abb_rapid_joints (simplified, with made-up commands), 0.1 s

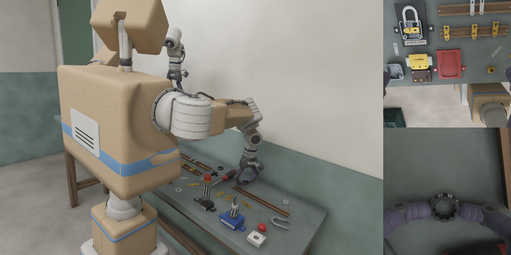R joints 88 -1 -134 40 -56 30 -20, 510 -197 -2, 0 0 -100, -95 32 0, 26, tips 0 -24 129, 0 19 130. L joints 136 17 -115 88 -84 43 -117, 400 206 327, 0 0 -100, 0 -100 0, 126, tips 0 75 146, 0 -74 147. Torso joints 551. Base. Camera -361 -643 569, 69 65 -32, 70 -71 7
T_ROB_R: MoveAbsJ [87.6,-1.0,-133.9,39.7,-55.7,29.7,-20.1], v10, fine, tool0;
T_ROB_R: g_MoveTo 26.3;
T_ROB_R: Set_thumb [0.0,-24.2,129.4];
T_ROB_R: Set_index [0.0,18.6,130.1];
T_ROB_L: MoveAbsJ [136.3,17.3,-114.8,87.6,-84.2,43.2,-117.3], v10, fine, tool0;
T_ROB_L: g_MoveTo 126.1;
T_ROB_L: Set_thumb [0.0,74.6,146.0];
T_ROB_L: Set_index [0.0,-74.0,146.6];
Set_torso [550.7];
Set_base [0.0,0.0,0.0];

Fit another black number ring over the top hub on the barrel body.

T_ROB_R: MoveAbsJ [91.3,1.1,-131.3,44.7,-58.3,28.4,-19.7], v200, fine, tool0;
T_ROB_R: g_MoveTo 11.7;
T_ROB_R: Set_thumb [0.0,-21.7,128.4];
T_ROB_R: Set_index [0.0,14.1,128.5];
Set_base [0.3,0.3,0.0];
